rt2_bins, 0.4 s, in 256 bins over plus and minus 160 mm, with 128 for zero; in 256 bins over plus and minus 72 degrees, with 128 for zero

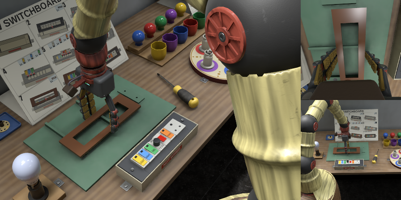R 608 -145 819, 1 0 -100, -100 -9 -1, 85. Camera 27 243 1533, 51 -52 -68, -72 -69 -1

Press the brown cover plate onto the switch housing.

0 125 127 144 128 128 128 110
